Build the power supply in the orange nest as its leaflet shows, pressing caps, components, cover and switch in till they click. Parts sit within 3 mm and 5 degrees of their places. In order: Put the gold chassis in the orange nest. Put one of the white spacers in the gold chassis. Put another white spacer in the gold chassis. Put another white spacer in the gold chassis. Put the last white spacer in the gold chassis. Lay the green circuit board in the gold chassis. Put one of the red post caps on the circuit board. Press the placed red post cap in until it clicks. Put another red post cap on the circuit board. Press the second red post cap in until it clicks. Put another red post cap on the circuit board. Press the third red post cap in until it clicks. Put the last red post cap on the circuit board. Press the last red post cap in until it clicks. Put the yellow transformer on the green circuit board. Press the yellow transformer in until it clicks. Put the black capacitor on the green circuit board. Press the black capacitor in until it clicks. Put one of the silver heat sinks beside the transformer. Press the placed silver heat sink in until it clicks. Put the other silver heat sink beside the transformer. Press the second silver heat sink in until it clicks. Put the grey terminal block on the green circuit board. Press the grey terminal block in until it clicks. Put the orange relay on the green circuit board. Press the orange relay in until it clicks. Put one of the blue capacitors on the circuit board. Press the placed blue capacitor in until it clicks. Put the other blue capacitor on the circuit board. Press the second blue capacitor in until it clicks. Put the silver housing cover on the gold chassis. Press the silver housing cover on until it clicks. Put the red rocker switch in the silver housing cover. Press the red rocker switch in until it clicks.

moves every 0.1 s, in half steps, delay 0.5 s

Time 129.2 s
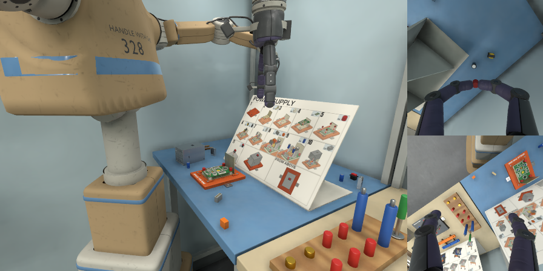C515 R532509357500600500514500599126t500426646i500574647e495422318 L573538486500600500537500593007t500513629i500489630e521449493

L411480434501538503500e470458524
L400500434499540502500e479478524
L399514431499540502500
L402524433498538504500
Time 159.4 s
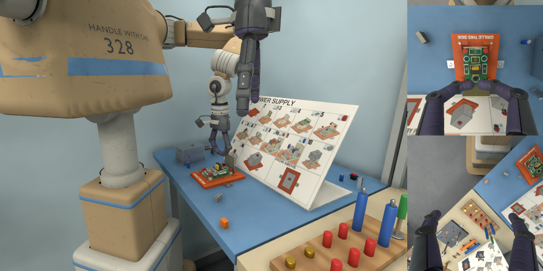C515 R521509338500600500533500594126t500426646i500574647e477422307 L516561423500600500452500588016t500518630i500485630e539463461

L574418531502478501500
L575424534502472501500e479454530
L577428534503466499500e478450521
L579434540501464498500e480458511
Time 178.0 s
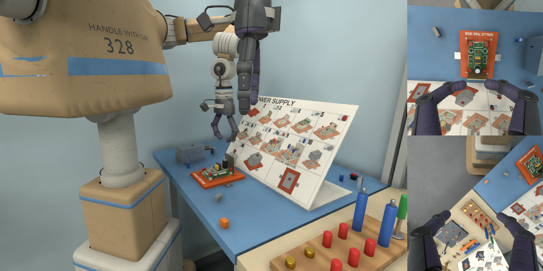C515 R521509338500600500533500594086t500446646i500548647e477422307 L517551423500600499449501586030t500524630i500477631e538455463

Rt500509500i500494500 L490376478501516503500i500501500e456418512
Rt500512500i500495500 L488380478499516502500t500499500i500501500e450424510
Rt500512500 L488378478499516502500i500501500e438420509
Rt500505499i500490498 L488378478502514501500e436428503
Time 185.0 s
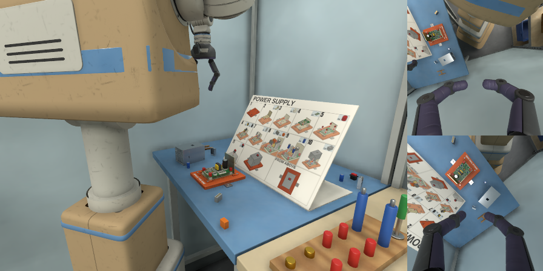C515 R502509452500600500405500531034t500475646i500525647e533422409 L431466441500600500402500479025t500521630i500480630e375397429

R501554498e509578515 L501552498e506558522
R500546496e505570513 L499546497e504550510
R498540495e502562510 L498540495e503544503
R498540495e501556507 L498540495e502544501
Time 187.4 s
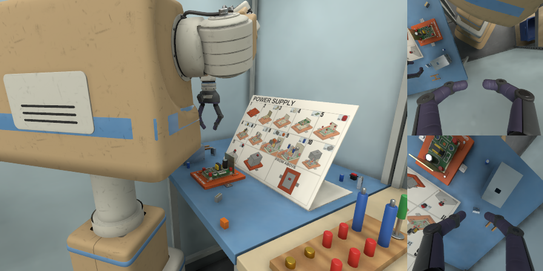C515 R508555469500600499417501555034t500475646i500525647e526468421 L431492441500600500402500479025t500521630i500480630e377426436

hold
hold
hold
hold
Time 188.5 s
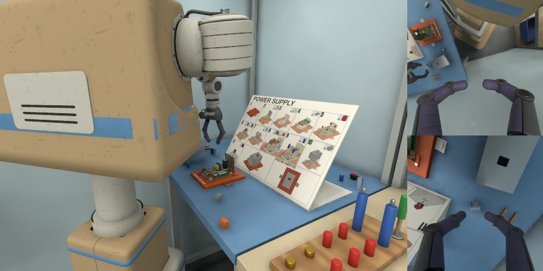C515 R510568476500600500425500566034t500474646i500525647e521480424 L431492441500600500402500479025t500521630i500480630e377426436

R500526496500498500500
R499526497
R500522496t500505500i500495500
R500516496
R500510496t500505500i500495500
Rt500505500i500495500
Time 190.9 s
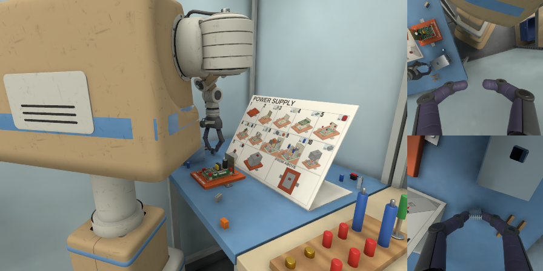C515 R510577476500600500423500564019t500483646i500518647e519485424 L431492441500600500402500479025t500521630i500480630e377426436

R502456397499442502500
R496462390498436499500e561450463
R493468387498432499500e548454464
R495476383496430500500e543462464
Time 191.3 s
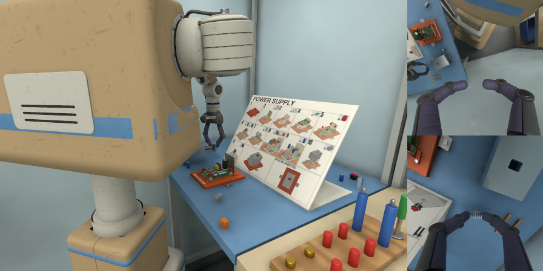C515 R511569470500600500417500555019t500483646i500518647e531476421 L431492441500600500402500479025t500521630i500480630e377426436

R499484383496432500500
R509498386497440501500
R517512399497448501500
R521526420498460499500
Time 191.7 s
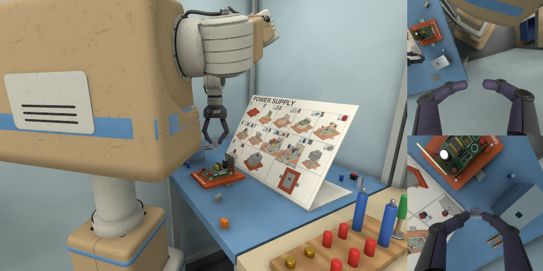C515 R511561449500600501401500516019t500483646i500518647e546465413 L431492441500600500402500479025t500521630i500480630e377426436

R521536450498472499500
R513534475
R504524491498496499500
R499512497
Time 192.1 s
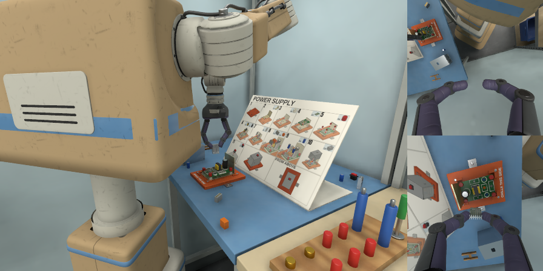C515 R511559429500600501403500475019t500483646i500518647e553462407 L431492441500600500402500479025t500521630i500480630e377426436

R496504498
hold
hold
hold
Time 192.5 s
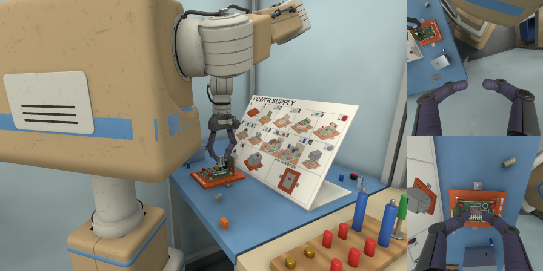C515 R515566417500600500411500455019t500483646i500518647e558467405 L431492441500600500402500479025t500521630i500480630e377426436

hold
R498496499
R497496501
hold
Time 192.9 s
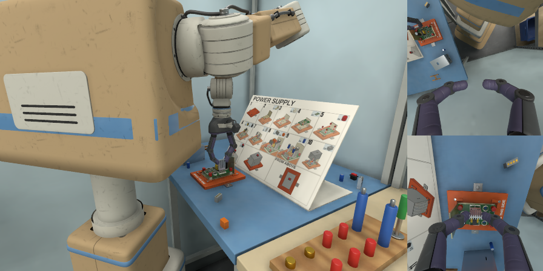C515 R515568417500600500411500455019t500483646i500518647e558468405 L431492441500600500402500479025t500521630i500480630e377426436

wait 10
R499504497
R502508496
R502508496
R499506497
R499506497
R499506497
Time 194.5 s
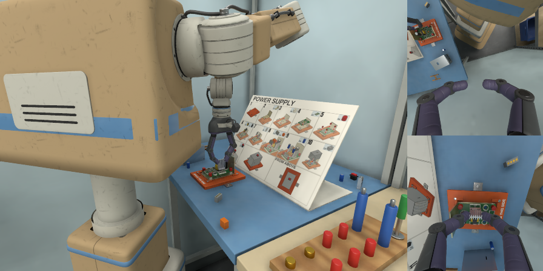C515 R515568417500600500411500455019t500483646i500518647e558468406 L431492441500600500402500479025t500521630i500480630e377426436

R499504497
R499502497
hold
hold
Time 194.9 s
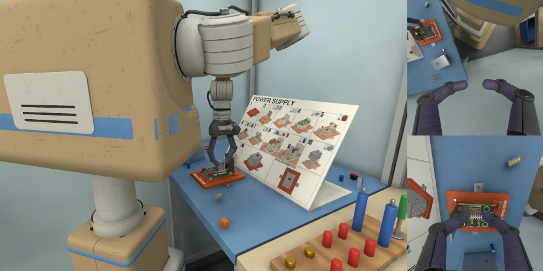C515 R515569417500600500411500455019t500483646i500518647e558470406 L431492441500600500402500479025t500521630i500480630e377426436

Rt500506498i500489497
R498498499t500502499i500496499
Rt500499500i500501500
R499496497t500497500i500503500
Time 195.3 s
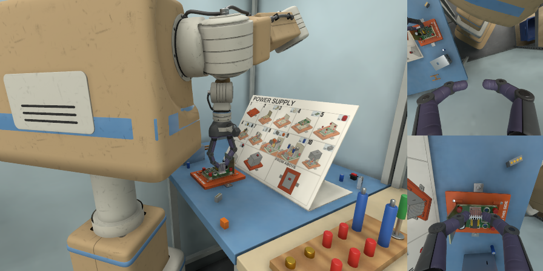C515 R515571417500600500411500455019t500483646i500518647e558471406 L431492441500600500402500479025t500521630i500480630e377426436

R499486497t500496500i500504500
R497476497
R497476497t500497500e498476495
R496480498t500505500i500494500
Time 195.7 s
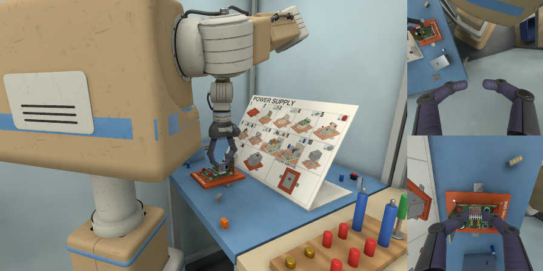C515 R515571417500600500411500455021t500482646i500519647e558471406 L431492441500600500402500479025t500521630i500480630e377426436

Rt500505500i500494500
R498498499t500505500
Rt500505500i500494500
Rt500505500i500494500
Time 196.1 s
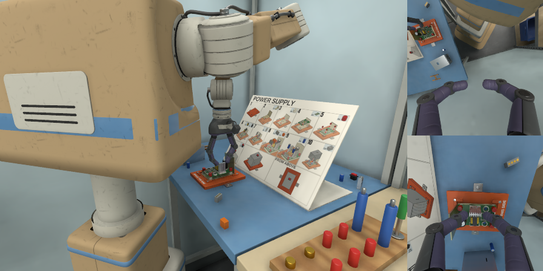C515 R515567417500600500411500455028t500478646i500523647e558468405 L431492441500600500402500479025t500521630i500480630e377426436

Rt500505500i500494500
Rt500505500i500494500
Rt500505500i500494500
Rt500505500i500494500
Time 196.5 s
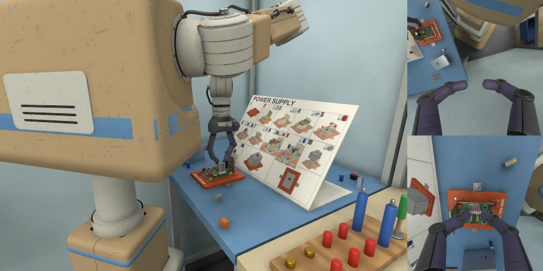C515 R515567417500600500411500455016t500483646i500517647e557466405 L431492441500600500402500479025t500521630i500480630e377426436

Rt500505500i500494500
Rt500505498i500491496
Rt500520489i500471482
Rt500527483i500462472
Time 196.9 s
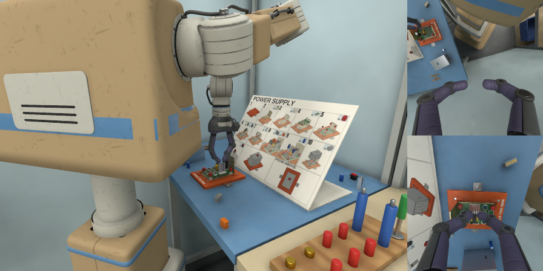C515 R515567417500600500411500455003t500490646i500510647e557466405 L431492441500600500402500479025t500521630i500480630e377426436

Rt500520489i500471482
Rt500512494i500481490
Rt500505497i500490495
R499500497t500500499i500497498
R499506497
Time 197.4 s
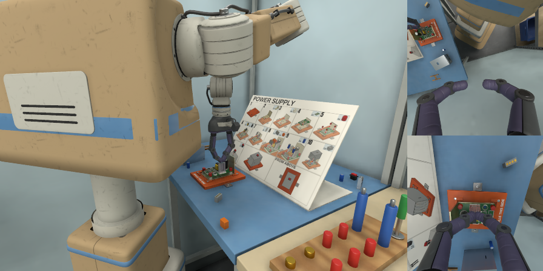C515 R515567417500600500411500455000t500495645i500505646e557466405 L431492441500600500402500479025t500521630i500480630e377426436

R499510497t500501499
R500512496i500497499
R500518496t500518490i500474484
R500522496t500533477i500456462
R500524496t500540466i500449444
R501498498500500500500t500539468i500450446
hold
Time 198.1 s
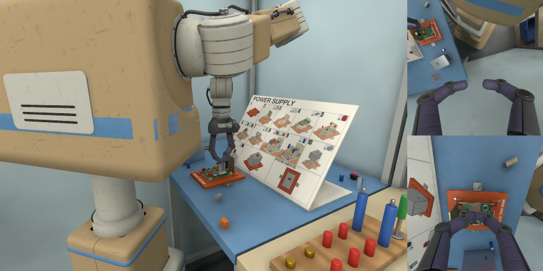C515 R515567417500600500411500455000t500492645i500505645e558467406 L431492441500600500402500479025t500521630i500480630e377426436

Ri500449447
Rt500538469
hold
Rt500538470
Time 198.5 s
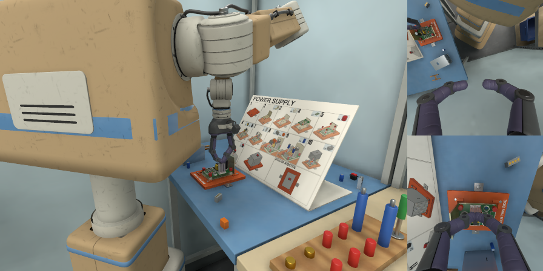C515 R515568417501600501411501455000t500495643i500504644e558468406 L431492441500600500402500479025t500521630i500480630e377426436

R495492496t500533476i500454458
R493486495499498502500t500514492i500476485
R496478498t500492501i500504500
R501474498t500489503i500510503
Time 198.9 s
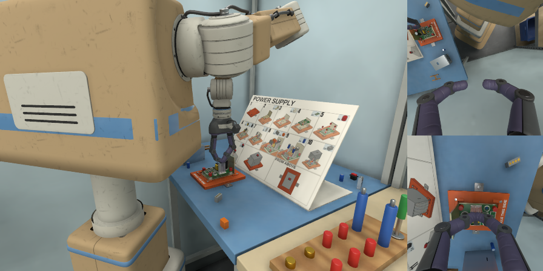C515 R516568417501600501411501455000t500495642i500504644e558468406 L431492441500600500402500479025t500521630i500480630e377426436

R515476495t500482502i500519502
R533482494t500486502i500516502
R539488495t500492501
R530494495i500503500
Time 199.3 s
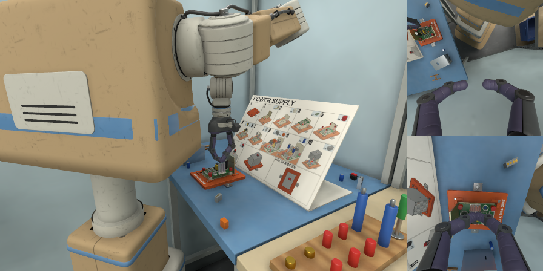C515 R515566417500600500411500454000t500494643i500505645e558466405 L431492441500600500402500479025t500521630i500480630e377426436

R517498496t500501500
R505498498i500499500
hold
Rt500501500
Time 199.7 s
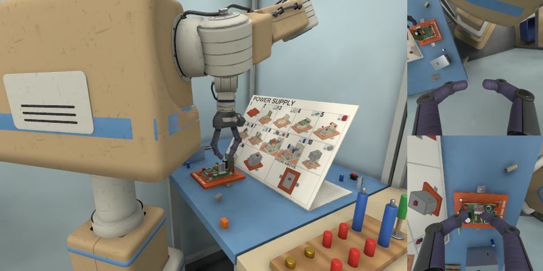C515 R521562416499600500411500454028t500477646i500521647e563464399 L431492441500600500402500479025t500521630i500480630e377426436

hold
Rt500497502i500503501
Rt500482505i500518504
Rt500464504i500537503
Rt500456499i500547499
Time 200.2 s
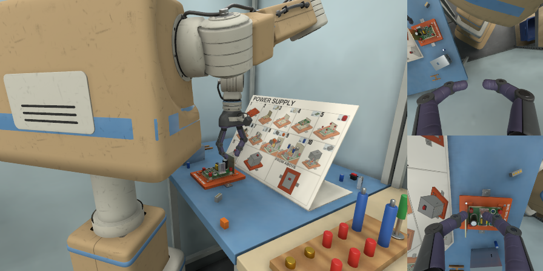C515 R523562416500600500411500454026t500478646i500521647e565464397 L431492441500600500402500479025t500521630i500480630e377426436

Ri500538496
Rt500479496
hold
hold
R502478494500504500500t500501500i500498500
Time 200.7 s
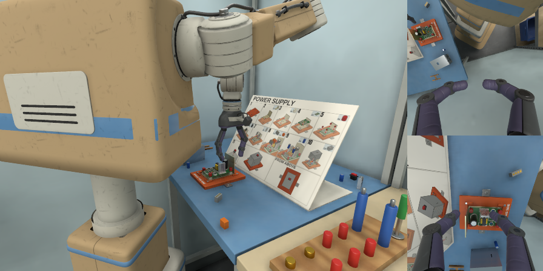C515 R523562416500600500411500454089t500446651i500552651e565464397 L431492441500600500402500479025t500521630i500480630e377426436

R507456488500506500500t500512500i500488500
R516426478503510499500t500512499e515448450
R526404474503516499500t500510499i500489499e523436425
R537388474503520499500t500507499i500490499
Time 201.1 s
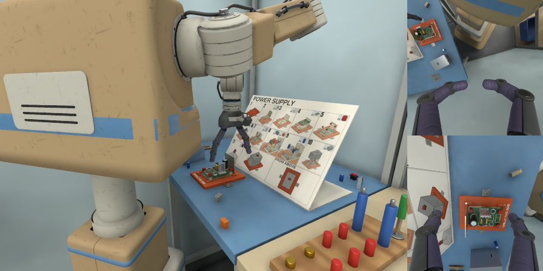C515 R523562416500600500411500454126t500426647i500573647e565464397 L431492441500600500402500479025t500521630i500480630e377426436

R545386480504522502500t500506500i500489500
R552394489504522502500t500506500i500488500e516460400
R559398499504522500500t500506500i500487499e506464414
R567404511504524500500t500507500i500488495e501476435
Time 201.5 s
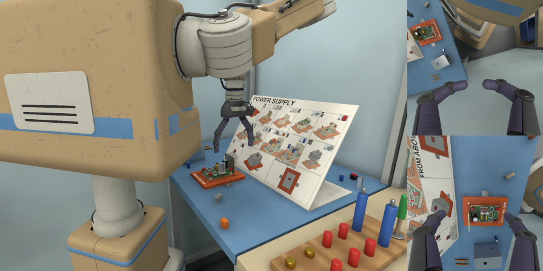C515 R527549413500600502408501461107t500437646i500561647e568455387 L431492441500600500402500479025t500521630i500480630e377426436

R576412521504526502500t500508500i500488489e492476451
R584426533504528500500t500508500i500487485e487476475
R591436542506528500500t500508497i500489489e484476496
R598452552506530500500t500508494i500490494e483480515
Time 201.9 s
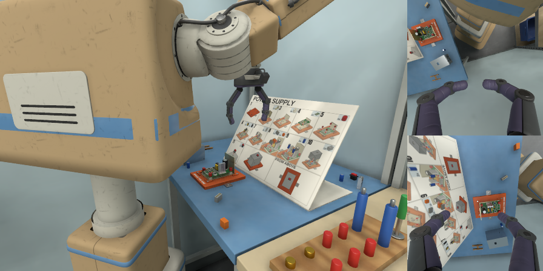C515 R538526410500600506403501476086t500445646i500548646e572446365 L431492441500600500402500479025t500521630i500480630e377426436

R600468557506532500500t500508490i500490498e484486532
R603486560507532499500t500511487e488496545
R601500560507532499500t500511489i500494499
R601520553504532500500t500509494i500495500
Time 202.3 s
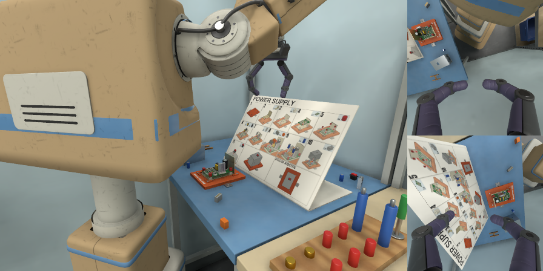C515 R555511417499600510400499495060t500455646i500531633e570442358 L431492441500600500402500479025t500521630i500480630e377426436

R596536545504530502500t500507498i500496500
R593558532500530500500t500505499
R587572519498528499500t500505500
R579584503496526500500t500505499i500497499
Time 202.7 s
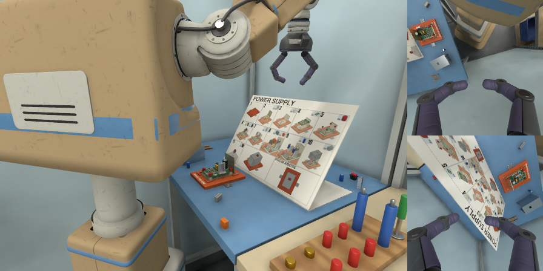C515 R577507429499599514402496518038t500468632i500522631e568441366 L431492441500600500402500479025t500521630i500480630e377426436

R572590489494526500500t500512495i500484491
R566594471494526500500t500504500i500501500
R557592457494524500500t500507497i500490495e527570509
R546590441494522500500t500498503i500508504e532570490
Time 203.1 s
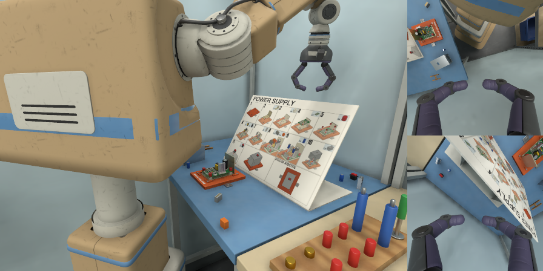C515 R597519436499599514408494538027t500475630i500519631e569449379 L431492441500600500402500479025t500521630i500480630e377426436

R536586430494522498500i500506503
R527582420493520497500
R520574417492518499500
R516568411493518501500t500499500e527544446
